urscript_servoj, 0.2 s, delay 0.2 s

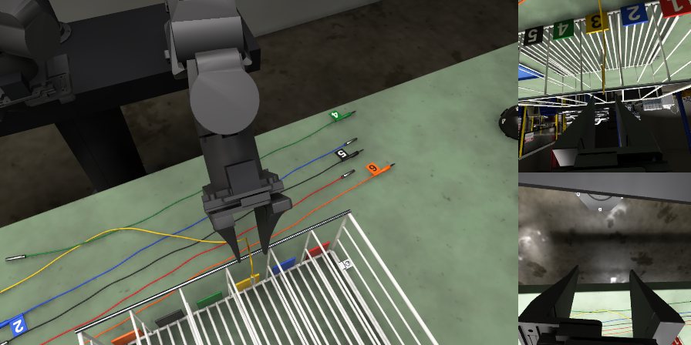R joints 50 23 81 72 89 50, 268 1 108, 4 6 -100, 1 100 6, 75. L joints 9 42 53 34 95 4, 662 217 154, 77 -4 -63, 5 100 0, 30. Camera 836 151 607, -50 22 -84, 37 93 2
servoj([0.8683, 0.3984, 1.4111, 1.2615, 1.5585, 0.8788]) # right
rq_move(0) # right
servoj([0.1556, 0.7362, 0.9259, 0.5955, 1.6545, 0.0682]) # left
rq_move(153) # left

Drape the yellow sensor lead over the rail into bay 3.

servoj([0.1606, 0.5883, 1.0211, 0.6949, 1.6632, 0.0773]) # left
